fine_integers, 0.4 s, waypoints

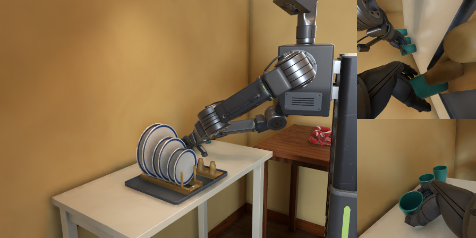R 620 -348 864, 81 9 -58, 11 -99 0, 49, tips 13 9 105, 18 72 105, 3 71 105, -11 66 102, -23 67 92. L 597 -125 874, 80 11 -58, -12 99 3, 70, tips 12 3 105, 18 -80 106, 3 -81 105, -10 -80 102, -23 -82 89. Base. Camera 12 1254 1386, 38 -90 -23, -92 -38 -3
61958,-34782,86436,-27445,-1460,-14208,4942,1269,907,10466,1784,7161,10537,312,7057,10540,-1075,6634,10208,-2278,6746,9151,59689,-12496,87390,-1087,21946,1014,7036,1216,252,10471,1810,-8026,10593,327,-8064,10523,-1035,-8046,10239,-2346,-8161,8910,0,0,0

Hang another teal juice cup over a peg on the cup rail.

61986,-34796,86723,-27442,-1460,-14212,3442,1282,2254,10351,1761,6264,10521,322,6569,10508,-1071,6506,10200,-2263,6811,9153,59722,-12516,88593,-1089,21948,1016,7050,1207,256,10467,1805,-8049,10589,332,-8094,10521,-1024,-8077,10235,-2314,-8105,8900,6,-2,0
